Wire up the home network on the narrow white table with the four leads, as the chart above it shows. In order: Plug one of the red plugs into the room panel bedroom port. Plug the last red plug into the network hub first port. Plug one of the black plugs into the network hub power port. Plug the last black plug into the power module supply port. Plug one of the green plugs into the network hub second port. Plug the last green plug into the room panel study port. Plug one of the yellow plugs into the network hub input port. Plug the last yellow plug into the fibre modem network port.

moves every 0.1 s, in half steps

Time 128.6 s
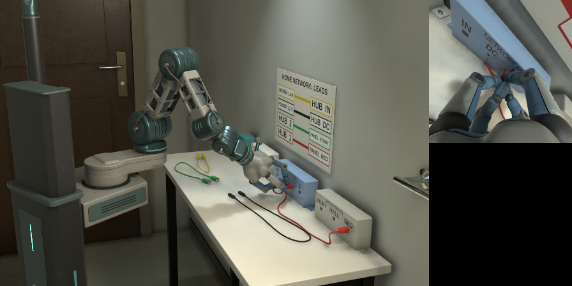C517 R556657658571566524531502405001t500490656i522500658m500510656r512500637e474557657

R498502500500500494500
R498504500500500494500
hold
hold
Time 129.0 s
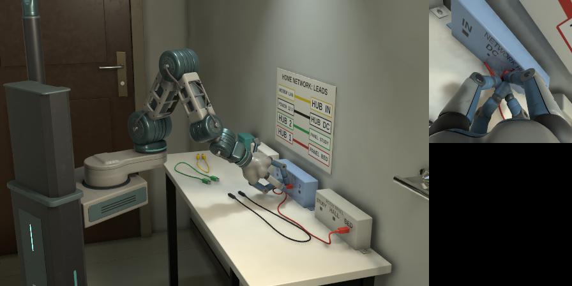C517 R556658658573564524531501405001t500490656i522500658m500510656r512500637e475558656

Rt500502497i512500500m500510500
Rt500486500
Rt500484499i511500500m500510500
Rt500481501m500510499
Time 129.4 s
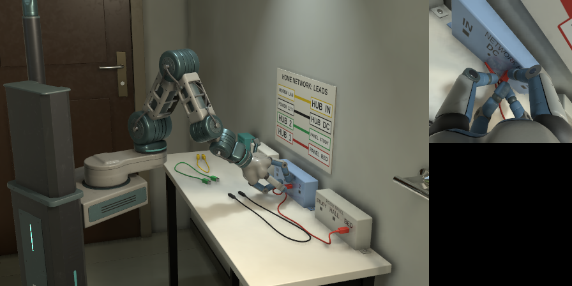C517 R556658658573564524531501405022t500477655i533500658m500519656r512500637e475558656

Rt500497501m500504500
Rt500504502m500501501
Rt500507502m500498502
hold
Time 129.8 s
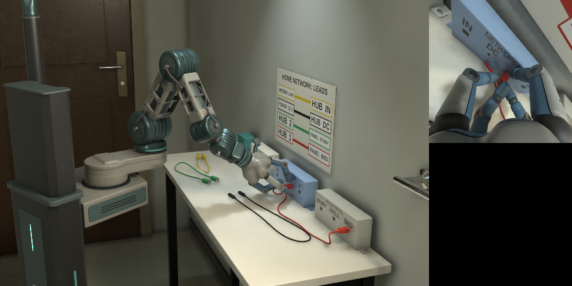C517 R556658658573564524531501405024t500479658i535500658m500521657r512500637e475558656

Rt500502500
hold
hold
R498494498
R494488498500498500500
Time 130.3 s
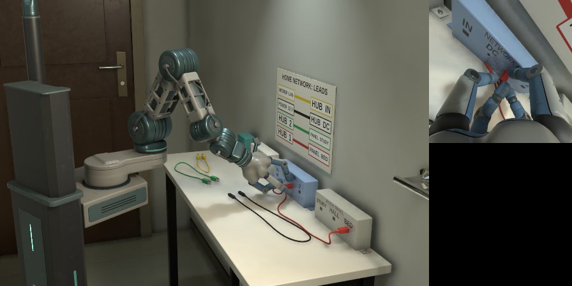C517 R555657658573564525531501405021t500480657i535500658m500520657r512500637e474558656

R486480496498494502500
R482474496498488506500
R478470496496478510500
R472472496492466514500
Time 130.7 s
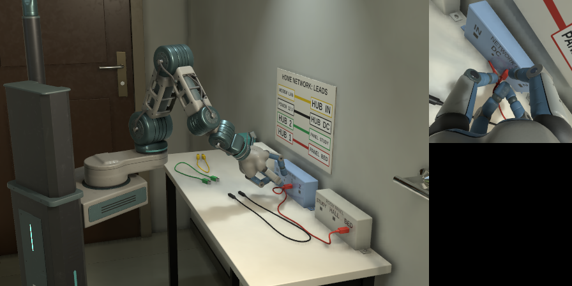C517 R551652657566569531542500409021t500480657i535500658m500520657r512500637e470554657

R468474498488454518500
R470478500486446522500
R478482500484442522500
R484486500480442520500
